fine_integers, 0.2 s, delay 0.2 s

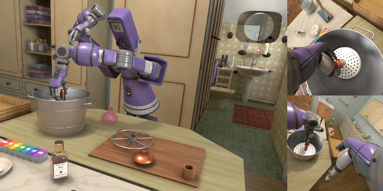R 345 -135 444, 0 0 -100, 97 -25 0, 96, tips 15 -12 123, 21 106 124, 4 106 125, -13 107 122. L 565 10 185, -45 -9 -89, -87 -17 46, 39, tips 15 -20 124, 21 -74 125, 3 -74 126, -12 -74 122. Base. Camera 1160 1014 505, -76 -60 -25, -63 77 9
34503,-13542,44370,24852,19194,21,9600,1496,-1206,12306,2111,10566,12424,396,10633,12532,-1254,10669,12162,56467,1028,18531,21187,-17408,-4218,3893,1530,-1988,12402,2102,-7357,12501,350,-7407,12553,-1239,-7417,12155,0,0,0

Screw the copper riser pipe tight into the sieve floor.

34485,-13570,44405,24852,19192,24,9600,1492,-1200,12307,2112,10562,12425,393,10631,12533,-1256,10666,12164,56486,1225,18482,26137,-5555,-1309,3876,1516,-1982,12402,2100,-7362,12499,352,-7399,12556,-1236,-7422,12152,-16,-1,1
